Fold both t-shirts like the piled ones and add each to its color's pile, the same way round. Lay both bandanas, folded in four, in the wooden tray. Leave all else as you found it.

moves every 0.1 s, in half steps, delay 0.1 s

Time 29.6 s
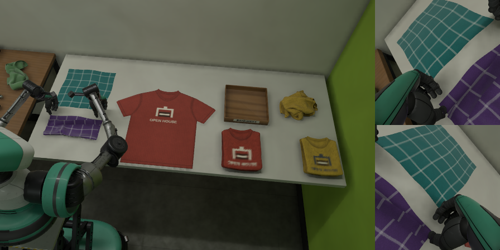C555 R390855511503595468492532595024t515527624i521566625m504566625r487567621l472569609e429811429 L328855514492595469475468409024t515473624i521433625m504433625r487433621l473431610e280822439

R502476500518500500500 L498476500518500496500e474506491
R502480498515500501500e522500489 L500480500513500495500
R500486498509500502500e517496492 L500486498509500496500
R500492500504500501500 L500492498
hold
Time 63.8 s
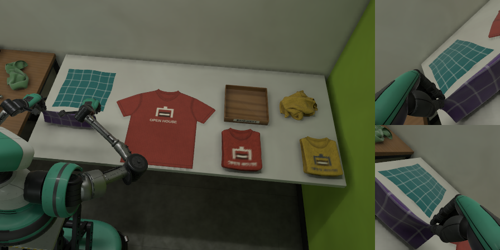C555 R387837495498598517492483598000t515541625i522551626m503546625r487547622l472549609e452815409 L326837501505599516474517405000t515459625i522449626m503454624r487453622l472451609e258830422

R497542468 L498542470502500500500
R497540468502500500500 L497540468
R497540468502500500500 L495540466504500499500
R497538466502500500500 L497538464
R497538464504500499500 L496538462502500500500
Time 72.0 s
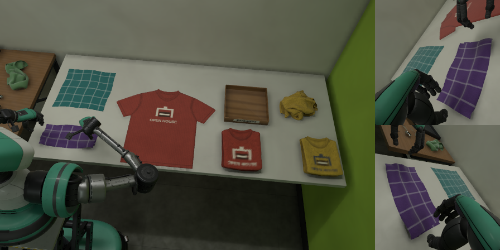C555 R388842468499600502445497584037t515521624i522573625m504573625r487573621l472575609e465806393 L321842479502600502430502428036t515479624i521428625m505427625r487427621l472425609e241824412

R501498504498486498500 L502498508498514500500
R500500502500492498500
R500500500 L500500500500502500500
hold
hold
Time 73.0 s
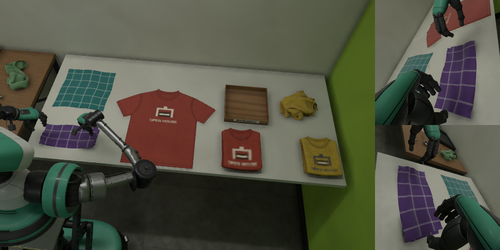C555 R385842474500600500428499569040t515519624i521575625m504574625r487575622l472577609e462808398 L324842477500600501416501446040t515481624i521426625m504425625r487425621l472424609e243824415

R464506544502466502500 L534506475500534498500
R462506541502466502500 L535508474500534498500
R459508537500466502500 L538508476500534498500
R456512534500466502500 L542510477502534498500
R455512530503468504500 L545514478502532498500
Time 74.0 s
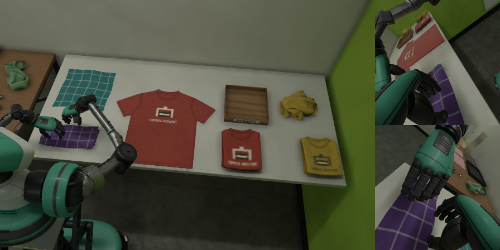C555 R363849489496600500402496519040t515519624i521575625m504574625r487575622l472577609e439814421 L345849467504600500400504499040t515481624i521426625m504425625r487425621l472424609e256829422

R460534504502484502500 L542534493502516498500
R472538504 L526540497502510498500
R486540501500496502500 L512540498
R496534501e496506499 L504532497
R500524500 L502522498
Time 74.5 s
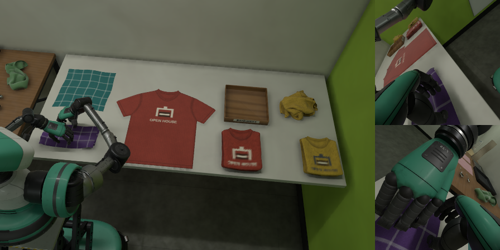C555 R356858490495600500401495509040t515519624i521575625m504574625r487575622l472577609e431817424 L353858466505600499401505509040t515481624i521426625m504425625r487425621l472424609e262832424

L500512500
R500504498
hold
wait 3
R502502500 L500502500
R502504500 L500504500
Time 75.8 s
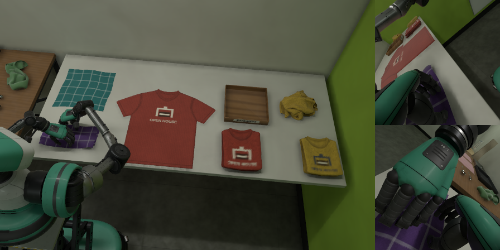C555 R357863490494600501401494509040t515519624i521575625m504574625r487575622l472577609e431818424 L353863466505600500401505509040t515481624i521426625m504425625r487425621l472424609e262833422

R504510499 L500508500
R502508500 L500506500
R502504500 L500506498
hold
hold
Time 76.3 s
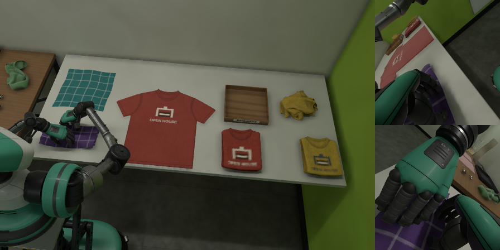C555 R357865490495600501401494509040t515520624i521575625m504574625r487575622l472577609e431819423 L353864466505600500401505509040t514481624i521426625m504425625r487425621l472424609e262833422

R500504500 L500506500
hold
Rt500502500i500498500m500498500r500497500l500496500 Lt501498501i500503500m500502500r500503500l500503500
Rt500504500i500496500m500495500r500495500l500494500 Lt501496500i500505500m500504500r500505500l500505500
Rr500495500l500494500 Lt501495500i500505500m500504500l500505500
Rt500504500i500496500m500495500r500495500l501495500 Li500505500m500504500r500505500l500505500
R500504500500500500500i500496500m500495500r500495500l501495500 L500506500t500496500i500505500m500504500r500505500l500505500
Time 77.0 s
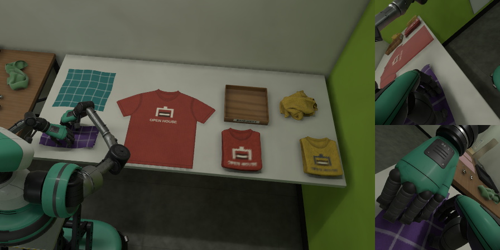C555 R357865490495600501401495509033t515523624i521571625m504570625r487570621l472571609e431819423 L352864466505600500401505509033t515478624i521431625m504429625r487430621l472429609e262833422

Rt500503500i500496500m500495500r500495500l500495500 Li500505500m500504500r500505500l500505500
Rt500503500i500496500m500495500r500495500l500495500 Lt500497500i500505500m500504500r500505500l500505500
Rt500504500i500496500m500495500r500495500l500495500 Lt500496500i500505500m500504500r500505500l500506500
Ri500496500m500495500r500495500l500495500 Li500505500m500504500r500505500l500506500
Rt500504500i500496500m500495500r500495500l500495500 Lt500496500i500506500m500504500r500505500l501506500
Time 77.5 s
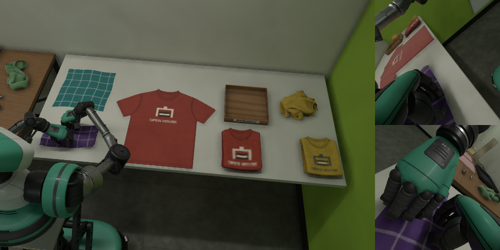C555 R357865490495600501401495509022t515527624i521564625m504562625r487562622l472563609e431819423 L352864466505600500401505509021t515474624i521439626m504435625r487438621l472437609e262833422

Rt500504500i500496500m500495500r500495500l500495500 Lt500496500i500506500m500504500r500505500l501506500
Rt500504500i500496500m500495500r500495500l500495500 Lt501496500i500506499m500504500r500505500l500506500
Rt500504500i500496500m500495500r500495500l500495500 Lt501496500i500506499m500505500r500505500l500505500
Rt500504500i500496500m500495500r500495500l500495500 Lt501496500i500505500m500505500r500505500l500505500
Rt500505500i500495500m500495500r500495500l500495500 Lt500496500i500504500m500505500r500505500l500506500
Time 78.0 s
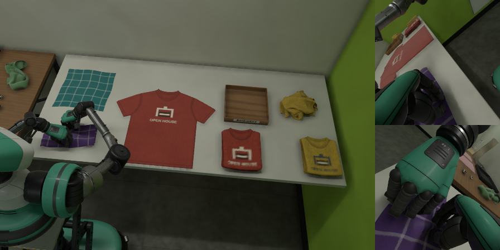C555 R357865490495600501401495509010t515531624i521558625m504554626r487554622l472555609e431819423 L352864466505600500401505509009t515469624i521447625m504442625r487446622l472446609e262833422

Rt500505500i500495500m500494500r500495500l500495500 Lt500496500i500505499m500505500r500505500
Rt500505500i500495500m500495500r500495500 Lt500495500m500505500r500505500
Rt500505500i500495500m500496500 Lt501495500i500503499m500505500
Rt500506500i501495499 Lt501495500m500505500
Rt501506500i500495499 Lt501495500m500504500
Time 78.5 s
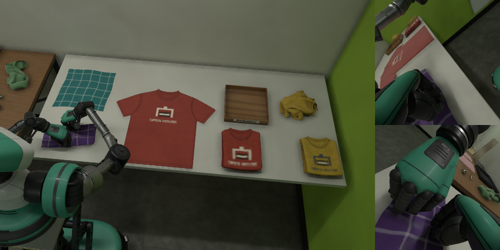C555 R357865490495600501401495509000t514537625i521551626m504547626r487547622l472549609e431819423 L352864466505600500401505509000t514463624i521452625m504450625r487453622l472452609e262833421

Rt501506500i500496499 Lt501495500
Rt501507499 Lt501494500
Rt501508499m500499499 Lt501493500i500499501
Rt501511496i499495498m500497498 Lt501492499
Rt503526488i498487494m501493495 Lt501490497i499505499m501503499
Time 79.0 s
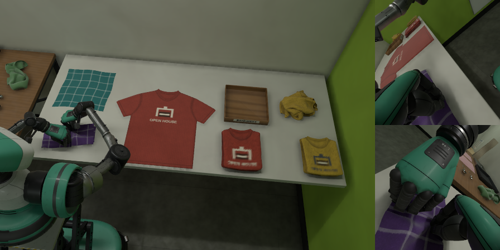C555 R357865490495600501401495509000t514540626i521550625m504547626r487547622l472549609e431819423 L352864466505600500401505509000t514460626i521449626m504452626r487453622l472452609e262833422

Rt506538479i497479490m501489494 Lt503476489i498514494m501507496
Rt507540476i498478488m501489493 Lt505463480i498521490m501511494
Lt507461476i499524488m501511493
Rt507538477
Ri496478489m501489494 Lt506464478
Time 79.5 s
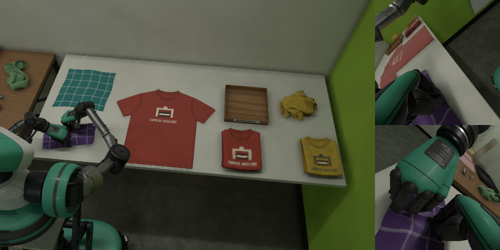C555 R357865490495600501401495509000t514546623i522549625m504546625r487547622l472549609e431819423 L353865466505600500401505509000t515454624i521448626m505454625r487453622l472452609e262833421

hold
hold
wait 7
R500488500 L500490498
R500472500 L500476498
R500452500 L500454500
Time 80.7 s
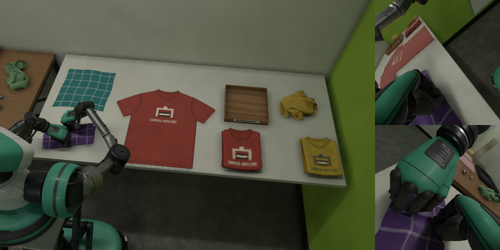C555 R357864490495600501401495509000t513546623i522548625m504547625r487547622l472549609e431819423 L352864466505600500401505509000t515453623i521448626m505454625r487453622l472452609e262833421

R500440500 L500440500
R500432500 L500432500
R500432498t502497501i499502500m500504500r500504500l500503500 L500434498t500504501i500501500m499495501r500496500l500498500
R500432498500500498500t501496501i500503501l500504500 L500434500l500496500
R500434498m499504500 L500432500500500502500t499504500i501501500m498496501
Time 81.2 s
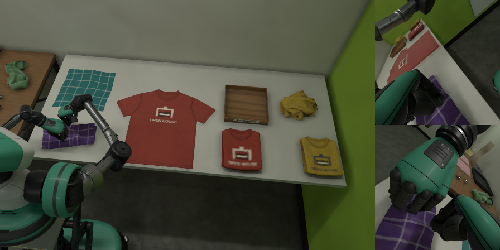C555 R357850490495600501401495510000t514546623i522550626m504548625r487547622l472549609e433814425 L352850466505600500401505509000t515454624i521447626m505453625r487452622l472451609e262830426

R498432500500500498500t501509496i500494498m500499499 L502432500t500496498i500504499m499499500
R498434500499498496500t500505498i500496499m500499500e499466516 L502434498499500504500t500496498i500503499
R498434498499498496500t500502499i500498499m500499500 L500434498t501497499i500502499
R500434498499500496500t500502499 L500434500501500504500
R500440498499500496500 L500440500501500504500t501496498
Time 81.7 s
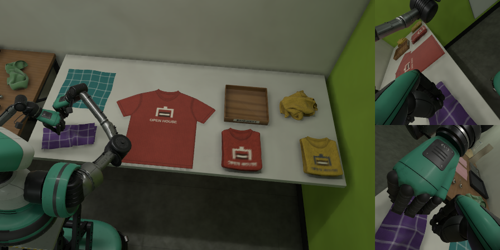C555 R357833490497600501400497509000t514544623i523551626m503551626r487551622l472553609e433807429 L352833466503600500400503509000t514457624i522449626m503450625r487449622l472448609e265824433

R500446498 L502448498i499502499m501501499
R500460498500500498500 L500462500498500502500t501496499
R500472500500500498500 L500472500i499503499
R500486500 L500484500500500502500
Rm501499499
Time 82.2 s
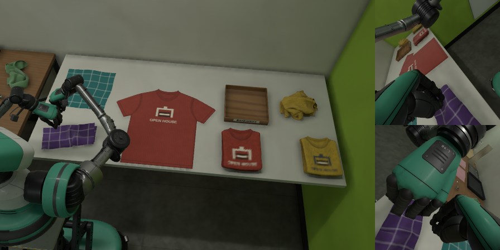C555 R357821490500600500400500509000t514544623i523551626m503550626r487551622l472553609e432801432 L352821466501600500400501509000t514457623i522448626m504449625r487449622l472448609e268819438

R500500500i499498499 Lm500502500
hold
Rm500499500r500501500 L500502500t500497499i500502500m500501500l500499500
R498506500500498500500t500493501i500506501m500508501r499509501l499508502 L502506502500498500500t500507501i500493502m500492501r500491501l498491502
R498514502500494500500t500476502i502522503m499525503r499521502l498522503 L502514502500496500500t500524502i501481503m499479502r499477502l498478502
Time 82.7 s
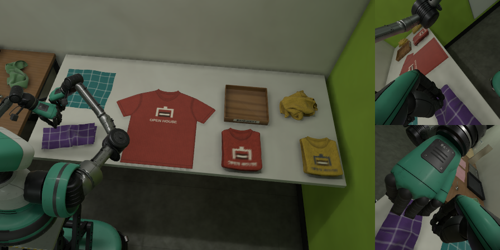C555 R357821490500600500400500509000t514543623i522552626m504551625r487551622l472553609e431801432 L352821466500600500400500509000t514457624i522447626m504449626r487449622l472447610e268818438

R498524502500492500500t500465501i502529501m499533500r500531500l500529501 L505524503500492500500t500534501i501469500m499470502r499469500l500469500
R497530505500490500500t501471500i499527499m500524499r501523499l501522499 L505530505500488498500t500529499i499473498m500474499r501478499l502476498
R495532505500488500500m501513498l501513498 L507534505500488498500m501484498l502486498
R497532505500488502500t501495499i497507498r501507499l501507498 L507534505500488500500m501493498r501493499l501494499
R496534503500488502500 L507534505500490500500t501501500i500499499
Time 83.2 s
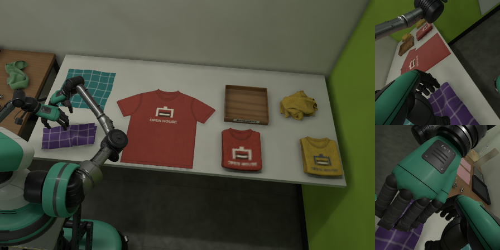C555 R356827491500600500400500501063t515508624i522586626m504585626r487583622l471586610e429803432 L354828467501600500400501501063t514492624i521414626m504415626r488417622l472412610e267821436

R496534503500490502500l501503499 L505534505500490500500
R497534505500490500500l500503499 L505534503500490498500l500499499
R499534504500492500500 L505534503502490498500
R496536503500492500500l500502499 L505534503502490500500l500497499
R496534503500492500500l499503499 L505534503500492500500
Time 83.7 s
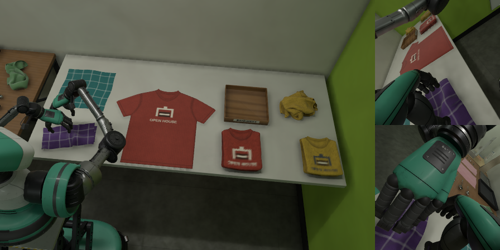C555 R356836492499600500400499492064t515508624i521586625m504586626r488587622l473587610e427806432 L355836468501600500400501492064t515493624i521414625m504414626r487413622l473414610e266825432

R498534502500492500500l499504499 L505534503500494500500
R498534502500494502500e496506499 L503536504500494500500l499498499
R498536502500496502500 L502534502500494500500
R498534502500496500500l501500500 L502534502
R500536500l500499500 L502534500502498498500l499497499
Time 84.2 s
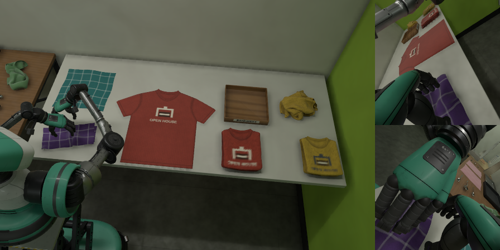C555 R355845493498600500401498486064t515508624i521586625m504586626r488587622l472590609e425808432 L356845469501600500401501486064t515493624i521414625m504414626r487413622l473413610e265828429

R500534500l500499500 L500534502502498498500l499496499
R500534500l500501500 L500534500500498500500
R498534500l499504499 L500534500l500498499
R500536500 L500536498
R500534500l500501499 L500534500l501501500
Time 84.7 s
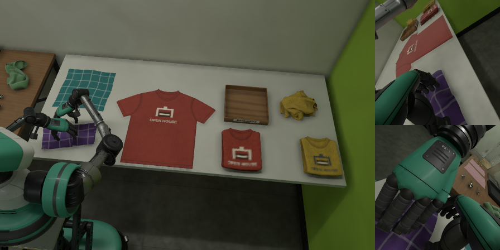C555 R355855493498600499401498485064t515508624i521586625m504586626r488587622l472589609e423811431 L356854469502600500401502485064t515493624i521414625m504414626r487413622l472410609e264831426

R500534500l500499500 L500534500l500501500
R500534500 L500532500
R500532500 L500530500
R500528500 L500526500
R500520498 L500520500
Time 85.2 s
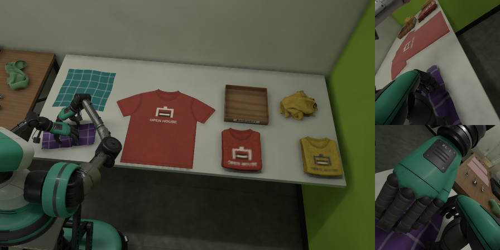C555 R355863493499600499401499485064t515508624i521586625m504586626r488587622l472589609e422815430 L356863469502600500401502485064t515493624i521414625m504414626r487413622l472412609e264833423

R500514498 L500514500
R500506500
Rt500500501
L500506500
hold
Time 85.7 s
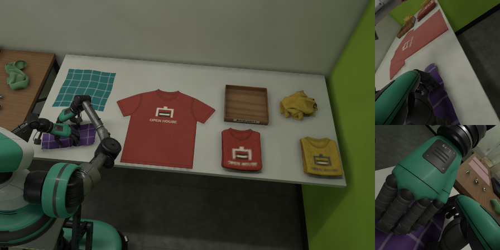C555 R355865493499600500401499485065t515507624i521586625m504586626r488587622l472589609e421815430 L357865469501600500401501485064t515493624i521414625m504414625r487413622l472411609e264833423

Rt501501500
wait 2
Rt501503500i500497500m500497500r500497500l500496500 Lt501496501i500503500m500503500r500503500l500504500
Rt500505500i500495500m500495500r500495500l500494500 Lt501494500i500505500m500505500r500505500l500506500
Ri500494500m500495500l500495500 Li500505500m500505500r500505500l500506500
Rt500506500i500495500m500495500r500495500l500495500 Li500505500m500505500r500505500l500506500
Ri500495500m500495500r500495500l500495500 Lt500495500i500505500m500505500r500505500l500506500
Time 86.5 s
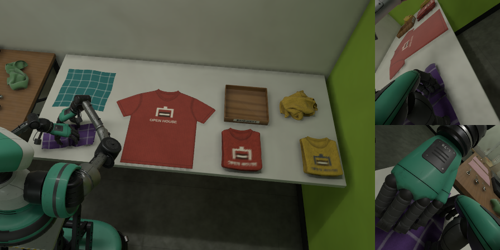C555 R355865493499600500401499485059t515508624i521582625m504582626r488583622l472583609e421815430 L357865469501600500401501485057t515491624i521418625m504418625r488417622l472418609e264833423

Rt500505500i500495500m500495500r500495500l500495500 Lt500495500i500505500m500505500r500505500l500506500
Rt500505500i500495500m500495500r500495500l500495500 Lt500495500i500505500m500505500r500505500l500506500
Rt501506500i500495500m500495500r500495500l500495500 Lt501495500i500505500m500505500r500505500l500506500
Ri500496500m500495500r500495500l500495500 Lt501495500i500505500m500505500r500505500l500505500
Rt501506500i500496500m500494500r499495500l500495500 Lt501495500i500505500m500505500r500505500l500505500
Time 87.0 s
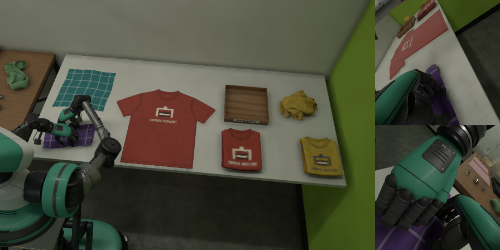C555 R355865493499600500401499485047t514512624i521574625m504575626r488575622l472575609e421815430 L357865469501600500401501485046t514487624i521426625m504425625r488425622l472427609e264833423

Ri500496500m500495500r499495500l500495500 Lt501495500i500505500m500505500r500505500l500505500
Rt500506500i501496500m500494500r500495500l500495500 Lt501494501i500505500m500505500r500505500l500505500
Ri501496500m500494500r500495500l500495500 Li500505500m500505500r500505500l500505500
Rt500506500i500496500m500494500r500495500l500495500 Lt500494500i500505500m500505500r500505500l500505500
Rt500505500i500496500m500494499r500495500l501495500 Lt500493500i500506500m500505500r500505500l500505500
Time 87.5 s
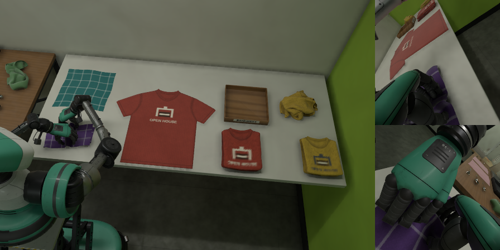C555 R355865493499600500401499485034t515518624i521568625m504566626r487567622l472567609e421815430 L357864469501600500401501485034t515483625i521433626m504433625r488433622l472435609e264833423

Rt500506500i500496500m500494500r500495500l501495500 Lt501492500i500506500m500505500r500505500l500505500
Rt500505500i500496500m500495500r500495500l500495500 Lt501493500i500506500m500505500r500505500l500505500
Rt501505500i500495500m500495500r500495500l500495500 Lt501492500i500506500m500505500r500505500l500505500
Rt501506500i500495500m500495500r500495500l500495500 Lt501492500i500506500m500506500r500505500l500505500
Rt501506500i500495500m500495500r500495500l500495500 Lt501492500i500506500m500506500r500505500l501505500
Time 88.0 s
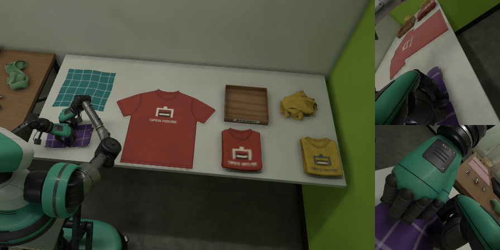C555 R355865493499600500401499485021t514523624i521561625m504557625r487559622l472559609e421815430 L357864469501600500401501485019t514475625i521442626m504441626r488441622l472443609e264833423

Rt500506500i500495500m500495500r500494500l500495500 Lt501492499i500507499m500506499r500505500l501505500
Rt500506500i500495500m500495500r500494500l500495500 Lt501491499i500508498m500506499r500505500l500505500
Rt500506500i500495500m500495500r500494500l500495500 Lt501492499i500507498m500505499r500505500
Rt500506500i500495500m500495500r500495500 Lt500493500m500505500r500505500
Rt500507500i500494499 Lt501490497i499503499m500502499r500504500
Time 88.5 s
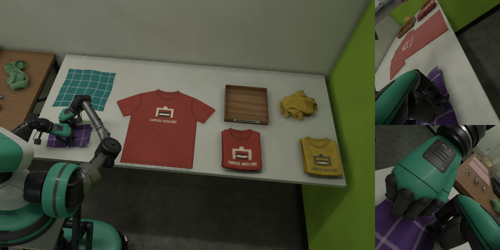C555 R355865493499600500401499485007t515530625i521554626m504550626r487550622l472551609e421815430 L357864469502600500401502485003t514468625i522450625m504449625r487449622l472451609e264833423

Rt500504499m500499499 Lt503474490i498512495m501507496
Rt502520494i499491496m500494497 Lt505460481i497520491m501511494
Rt504534486i498484493m501490495 Lt506458478i497522489m501513493
Rt506542478i497479489m502487493
Li497522488m502514493
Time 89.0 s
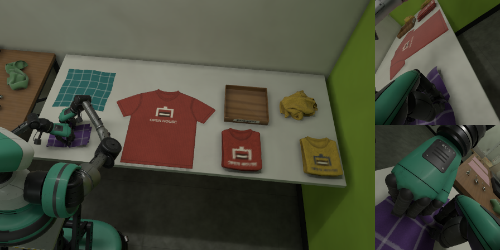C555 R355865493499600500401499485000t515533625i521549625m504548626r487547622l472549609e421815430 L357864469502600500401502485000t514465625i521452625m503450626r487452622l472451609e264833423

Rt506541478
hold
Rt505542478i497478489m503488493 Lt507458478
hold
hold
